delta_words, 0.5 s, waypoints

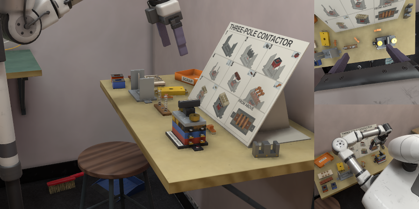R 44 195 1048, 28 95 12, 33 2 -94, 110. Base. Camera 424, 0 32 95, 100 0 0

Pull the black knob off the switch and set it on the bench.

R right 32 down 21 near 95 cw 2 tipright 3 B500500500
